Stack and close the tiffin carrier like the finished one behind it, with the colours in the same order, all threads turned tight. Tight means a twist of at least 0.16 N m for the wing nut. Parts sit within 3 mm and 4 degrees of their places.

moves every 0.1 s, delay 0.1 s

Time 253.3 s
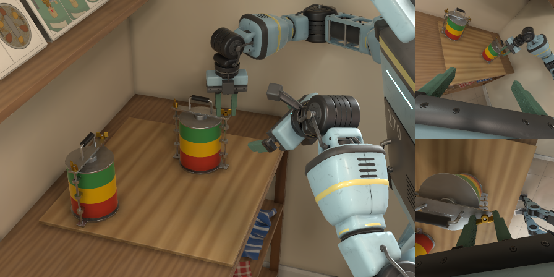C531 R515719637500600500599500487032e582665674 L532658519463555575569462562110e571674419

R500502499499551501500
R500502499499532501500
hold
R500502499500502500500
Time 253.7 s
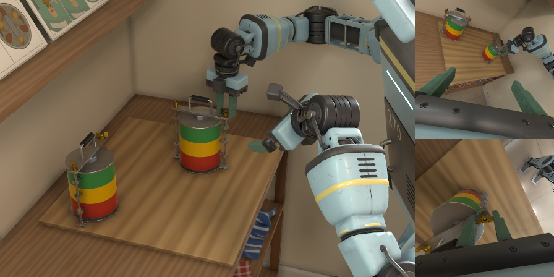C531 R515720637500600500575500434032e582666675 L532658519463555575569462562110e571674419

hold
hold
R500502499500499500510
R500502499500499500508
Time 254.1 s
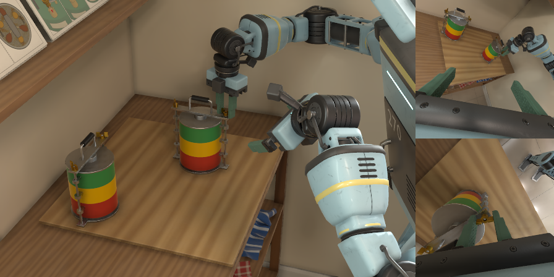C531 R515720637500600500575500434032e582666674 L532658519463555575569462562110e571674419

hold
hold
R500499500500497500500
R500497500500479500500
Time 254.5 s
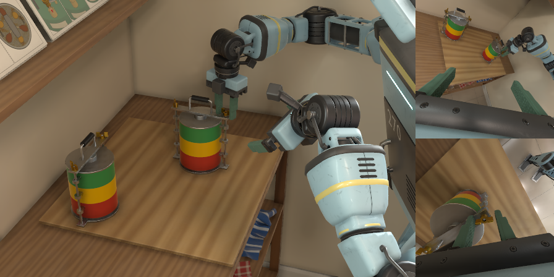C531 R515720637500600500576500434040e582666674 L532658519462554575569462562110e571674419

R500495500500459500500
R500497500500450500500e500494501
R501499500500449500500
R500500500500449500500
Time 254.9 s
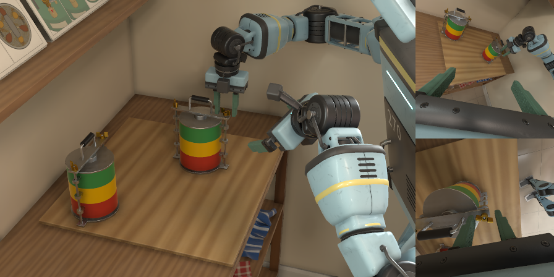C531 R515719637500600499599500489040e582664675 L532658519462554575569462562110e571674419

R500501500501448500500
R500500500501448500500
R500500500500449500500
R500500500500449500500
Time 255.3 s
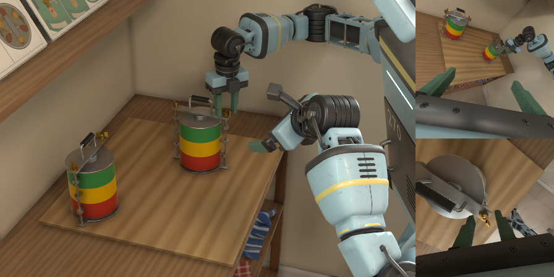C531 R515719637500600500579500562040e582664675 L532658519463555575569462562110e571674419

R500500501501448500500
R500500500501448500500
R500500500500449500500
R500500500500449500500e500496501
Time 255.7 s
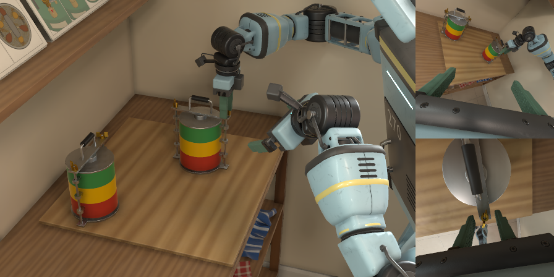C531 R515719637500600500513500599040e582664675 L532658519463555575569462562110e571674419

R500500500500449500500
R500500500500448500500
R500500500501448500500
R500500500501449500500
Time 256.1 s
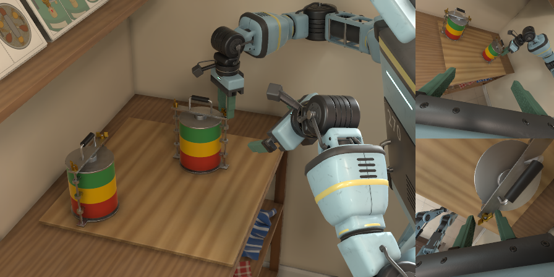C531 R515719637500600500439500580040e582663675 L532658519462555575569462562110e571674419

R500500500500449500500
R500500500500449500500
R500500500500449500500
R500500500501448500500e499496500
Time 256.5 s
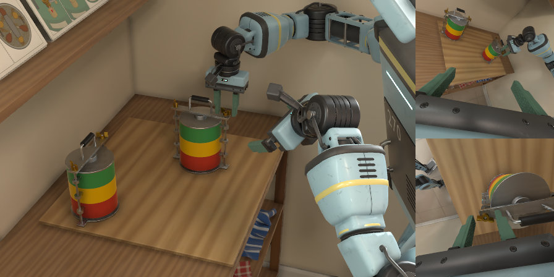C531 R515719637500600500401500515040e582663675 L532658519463555575569462562110e571674419

R500500500501448500500
R500500500500449499500
R500501500500449499500
R500500500500448500500
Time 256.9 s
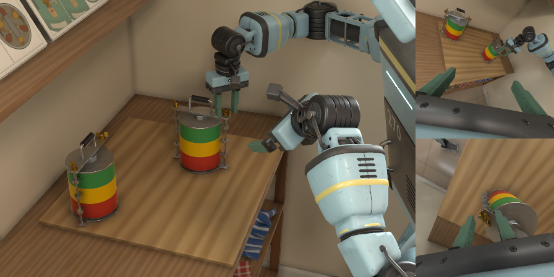C531 R515719637500600500419500441040e582662675 L532658519463554575569462562110e571674419

R500500500500452500500
R500500500500470500500
hold
hold
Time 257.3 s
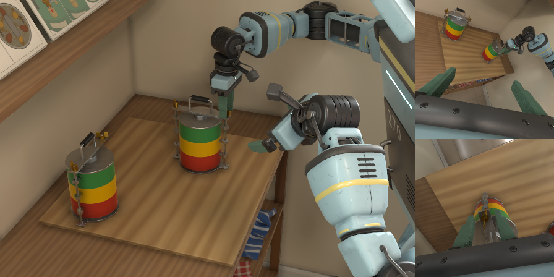C531 R515719637500600499463499407040e582663675 L532658519463555575569462562110e571674419

hold
R500500500500500500461
hold
hold
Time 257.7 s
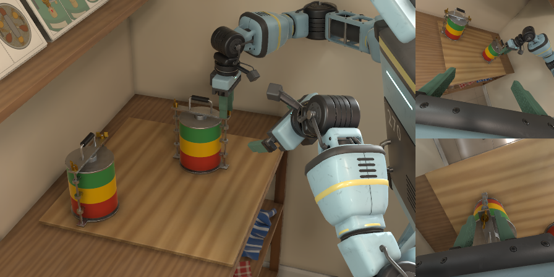C531 R515719637500600499463499407023e582663675 L532658519463555575569462562110e571674419

hold
hold
hold
R500500500501512500500
R500499500501532500500
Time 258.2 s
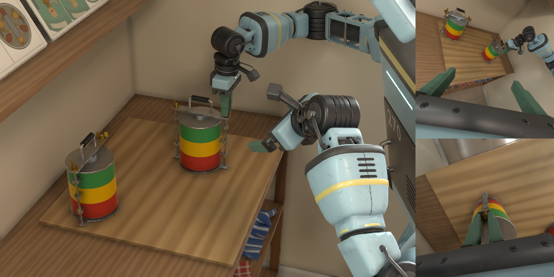C531 R515719637500600500461500408014e582663675 L532658519463555575569462562110e571674419

R500499500500546501500
R500499500500551501500e501497501
R500499500500552500500
R500499500499552500500
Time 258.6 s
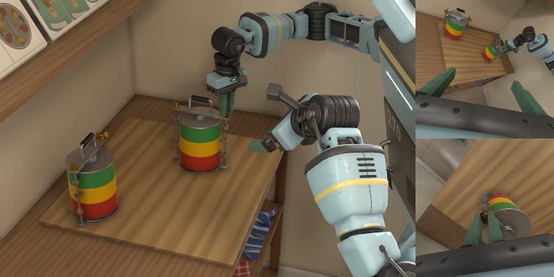C531 R515719637500600501412500453014e582662675 L531658519463555575569462562110e571674419

R501499501499552501500
R501499501500551501500
R501500500500551500500
R500500500500552500500
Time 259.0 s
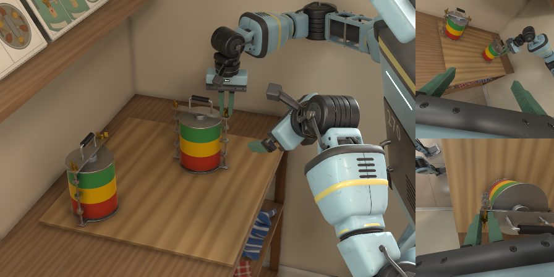C531 R515719637500600500404500528014e582663675 L531658519463555575569462562110e571674419

R501500500500552501500
R501500500500551501500e501498501
R501500500499551500500
R501500500499552500500
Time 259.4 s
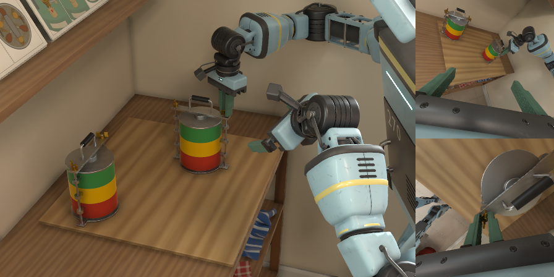C531 R515719637500600501452499587014e582663675 L531658520463555575569462562110e571674419

R501500499500552500500
R501500499500552500500
R501500499499551500500
R501500499499551501500
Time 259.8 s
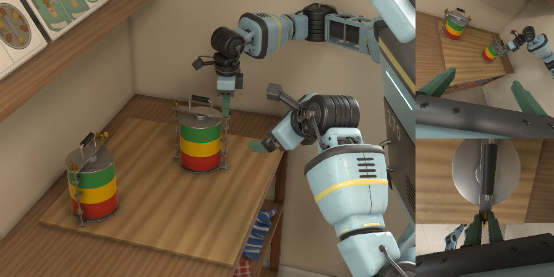C531 R515719637500600501528499596014e582664675 L531658520463555575569462562110e571674419

R501500499499552501500
R501500499499552500500e500498500
R501500499499551500500
R501500499499551500500
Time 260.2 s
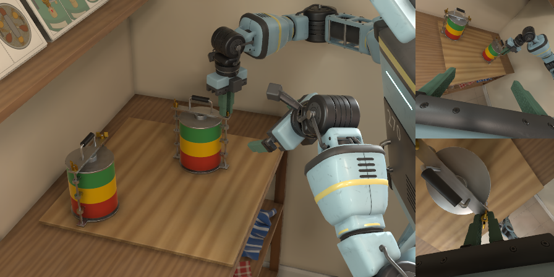C531 R515719637500600501587500549014e582664675 L532658520463554575569462562110e571674419

R501500499499552500500
R501500499499552500500
R500500499499551501500
R500500499500551501500
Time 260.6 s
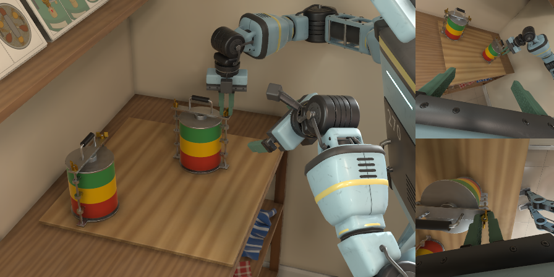C531 R515719637500600500596500474014e583665675 L531658520463555575569462562110e571674419

R500500499500540500500
R500500499499519500500
hold
R500500499500501500500
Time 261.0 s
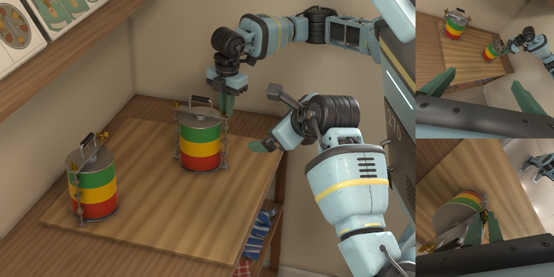C531 R515719637500600500575500434014e583666675 L532658520463555575569462562110e571674419

R500500499500500500500
hold
R500500499500500500526
hold
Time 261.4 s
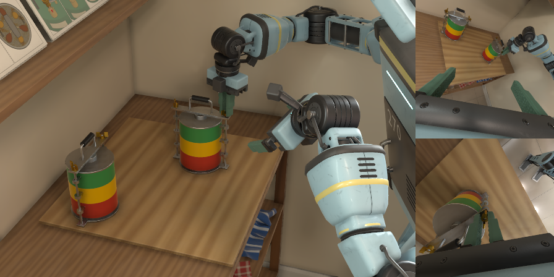C531 R515719637500600501574500433014e582666675 L532658520463555575569462562110e571674419

hold
hold
hold
hold
R500500500500488500500
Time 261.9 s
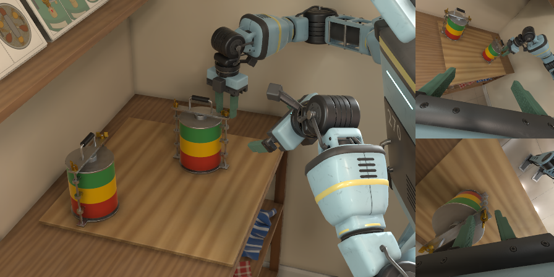C531 R515719637500600501574500433040e582666674 L532658519463555575569462562110e571674419

R500500500500466500500e500495501
R500500500500452500500
R500499500500448500500
R500500500501447499500
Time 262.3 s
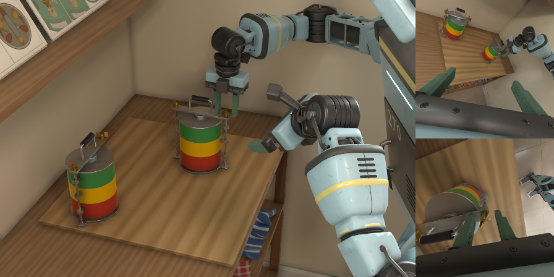C531 R515719637500600500598500480040e583665675 L532658519463555575569462562110e571674419

R500500500501446499500
R500500500500447500500
R500500500500447500500
R500500500501447500500
